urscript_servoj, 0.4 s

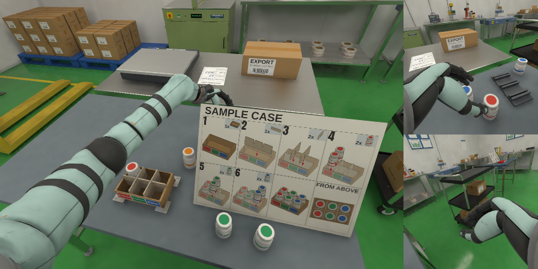R joints 14 48 -2 125 33 -88 142, 535 -365 170, 76 31 -58, 38 -92 0, 14, tips 12 26 104, 18 53 106, 4 52 105. L joints 64 34 -27 54 90 -59 39, 714 157 137, 0 -66 -76, -100 -1 0, 55, tips 13 -6 105, 18 -73 105, 3 -74 106. Torso joints 222. Base. Head 20 36. Camera 155 29 569, 66 28 -70, 34 -94 -5
servoj([0.2423, 0.8339, -0.0304, 2.1800, 0.5681, -1.5307, 2.4730]) # right
rq_move(211) # right
set_thumb([0.012, 0.026, 0.104]) # right
set_index([0.018, 0.053, 0.106]) # right
set_middle([0.004, 0.052, 0.105]) # right
servoj([1.1128, 0.5931, -0.4702, 0.9369, 1.5727, -1.0327, 0.6798]) # left
rq_move(80) # left
set_thumb([0.013, -0.006, 0.105]) # left
set_index([0.018, -0.073, 0.105]) # left
set_middle([0.003, -0.074, 0.106]) # left
set_torso([0.222])
set_base([0.000, 0.000, 0.0000])
set_head([0.3496, 0.6268])

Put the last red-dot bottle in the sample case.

servoj([0.2414, 0.8345, -0.0298, 2.1804, 0.5683, -1.5288, 2.4726]) # right
rq_move(210) # right
servoj([1.1398, 0.5200, -0.4696, 0.8126, 1.5857, -1.0083, 0.5463]) # left
rq_move(79) # left
set_thumb([0.013, -0.005, 0.105]) # left
set_base([0.000, 0.000, 0.0003])
